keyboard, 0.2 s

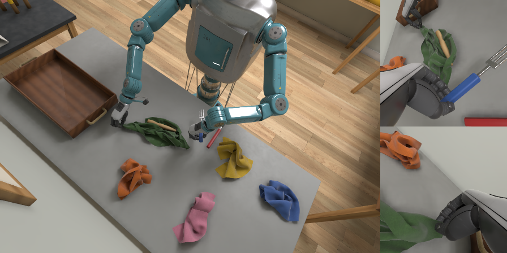R -243 962 514, -8 99 -11, -59 -14 -79, 0, tips 16 42 123, 21 56 124, 5 57 124. L 158 901 438, 35 94 0, 94 -35 -4, 13, tips 14 -31 124, 22 -58 125, 5 -59 125. Base. Camera 1792, 10 87 48, 99 -12 0

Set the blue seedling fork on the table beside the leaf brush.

L> d4 f6 w5 i1 e7 j4 x12
